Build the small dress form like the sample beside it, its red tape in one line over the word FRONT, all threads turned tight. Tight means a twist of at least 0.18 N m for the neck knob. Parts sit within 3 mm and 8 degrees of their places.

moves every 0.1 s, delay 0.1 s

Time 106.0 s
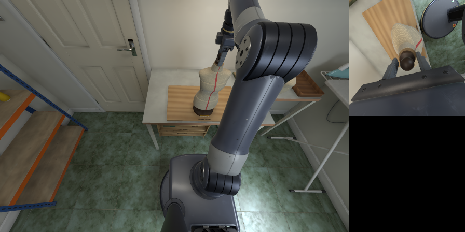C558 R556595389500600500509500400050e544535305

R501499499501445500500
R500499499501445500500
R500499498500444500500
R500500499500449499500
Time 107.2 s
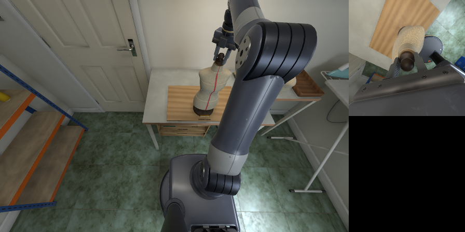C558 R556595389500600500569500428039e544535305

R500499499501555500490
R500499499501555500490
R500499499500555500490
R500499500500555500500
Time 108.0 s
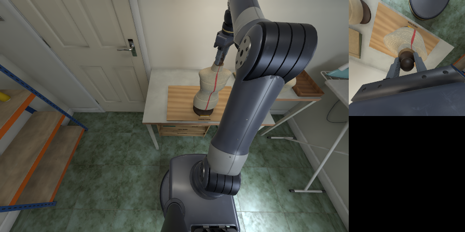C558 R556595389500600500415500447038e544535305

R500499500500555500500
R500499500501555500500
R501499500501555500500
R501499500501555500500
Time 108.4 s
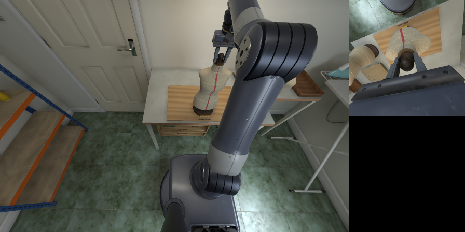C558 R556595389500600500401500517038e544535305

R501499500500556500500
R501499500500555500500
R501499500500555500500
R501499500500556500500
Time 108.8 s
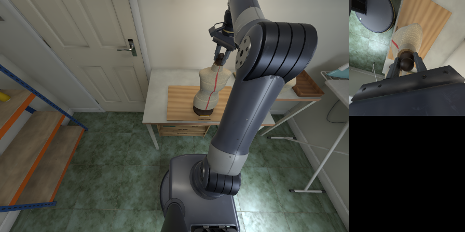C558 R556595389500600500456500590038e544535305

R501499500500555500500
R501499500500555500500
R501499499500556500500
R501499499500556500500
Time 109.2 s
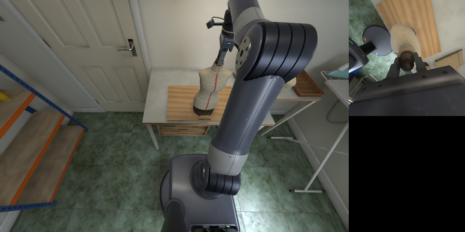C558 R556595389500600500537500593038e544535305

R501499499500556500500
R501499499500556500500
R501499499500556500500
R501499499500551500500
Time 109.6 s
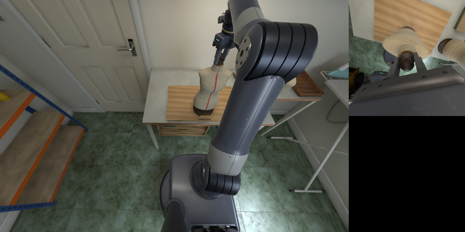C558 R556595389500600500594500534038e544535305

R501499499500532500500
hold
R501499499500502500500
hold
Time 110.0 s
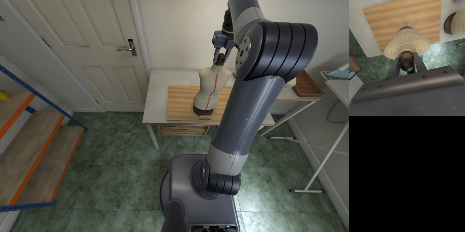C558 R556595389500600500600500507038e544535305

hold
R501499499500476500512
R501499499500453500500
R500499499500446500500
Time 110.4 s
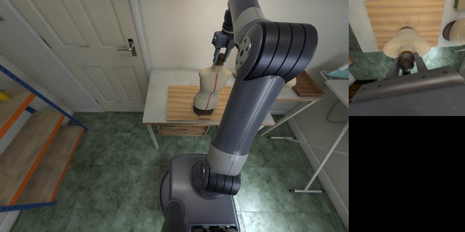C558 R557595389500600500592500540049e544535305

R500500499500445500500
R500500499500445500500
R500500498500444500500
R500499498500444500500
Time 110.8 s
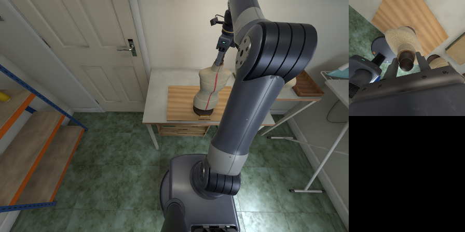C558 R556595389500600500532500595050e544535305

R500499499500445500500
R501499500500445500500
R501500499500444500500
R500500499500445500500
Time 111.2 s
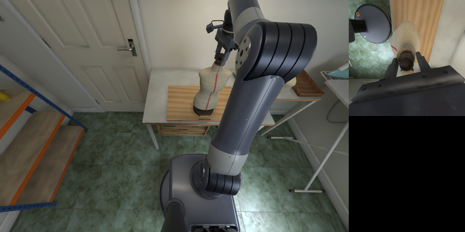C558 R556595389500600500451500587050e544535305

R500499499500445500500
R500499499500445500500
R501499499500444500500
R501499499500444500500
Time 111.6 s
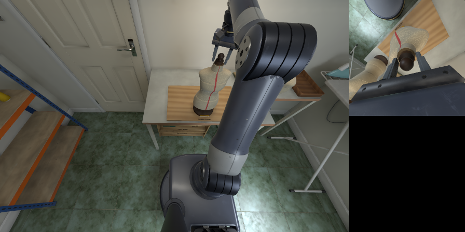C558 R556595389500600500402500522050e544535305

R500500499500445500500
R500500499500445500500
R500499499500445500500
R501499499500444500500
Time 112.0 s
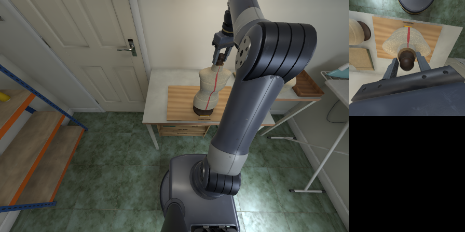C558 R556595389500600500419500442050e544535305

R501499499500445500500
R500499499500445500500
R500500499500445500500
R500500499500444500500
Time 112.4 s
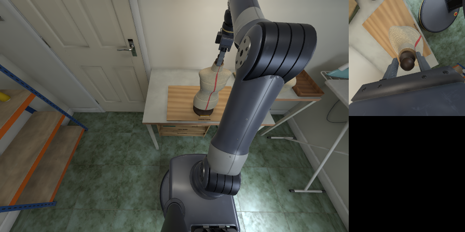C558 R556595389500600500489500401050e544535305

R500499499501445500500
R500499499501445500500
R501499498500445500500
R501500499500444500500
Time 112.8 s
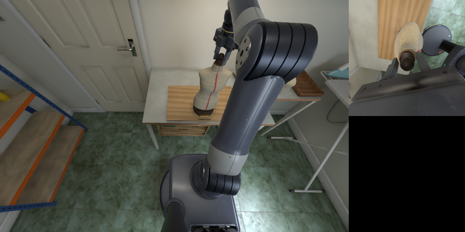C558 R556595389500600500558500418050e544535305

R501500499500448500500
R500499499500469500500
R500499499500489500500
hold
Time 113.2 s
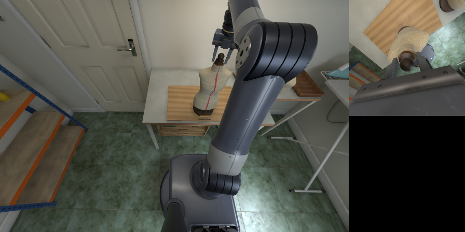C558 R556595389500600500594500466050e544535305

hold
R500500499500524500460
R500500499500547500460
R501499499500555500460
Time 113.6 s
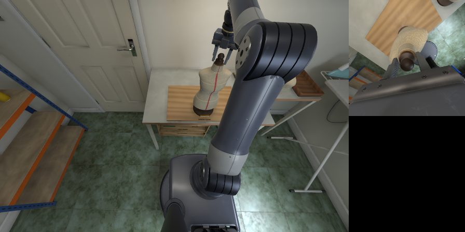C558 R556595389500600500577500436040e544535305

R501499499500555500460
R500499499500555500500
R500499499500555500500
R500499499500556500500
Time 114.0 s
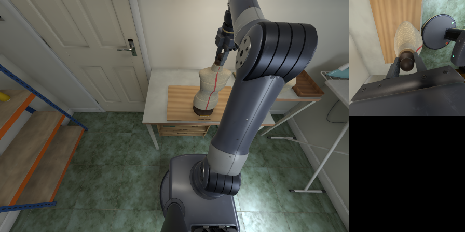C558 R556595389500600500504500400038e544535305

R500499500500556500500
R500499500500555500500
R500499499500555500500
R500499499500555500500
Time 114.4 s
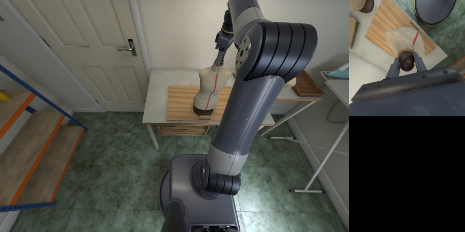C558 R556595389500600500436500423038e544535305

R500499500500556500500
R501499500500555500500
R501499500500556500500
R501499500500556500500
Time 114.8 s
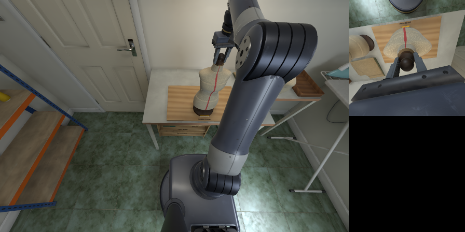C558 R556596389500600500400500507038e544535305

R501499500500556500500
R501499500500555500500
R501499500500555500500
R501499499500555500500
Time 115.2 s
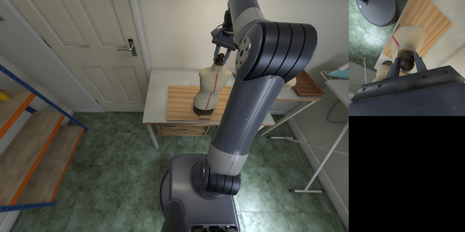C558 R556596389500600500438500579038e544535305

R501499499500556500500
R501499500500556500500
R501499500500556500500
R501499499500556500500
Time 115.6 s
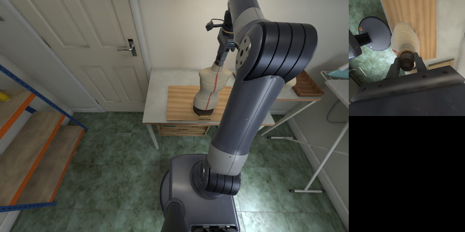C558 R556596389500600500507500600038e544535305

R501499499500555500500
R501499499500556500500
R501499499500556500500
R501499499500555500500
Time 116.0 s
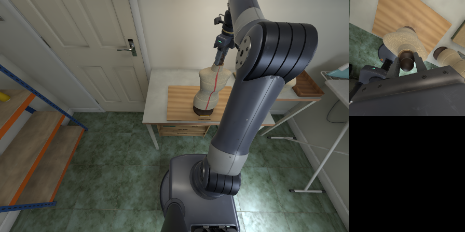C558 R556596389500600500585500553038e544535305

R501499499500552500500
R501499499500532500500
R501499499500511500500
hold
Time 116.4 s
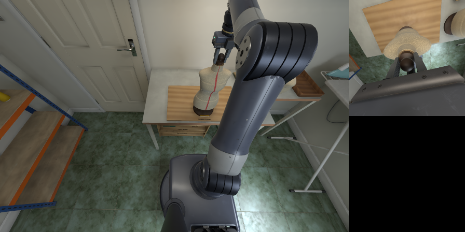C558 R556596389500600500600500506038e544535305

hold
R501499499500477500512
R501499499500454500500
R500499499500445500500
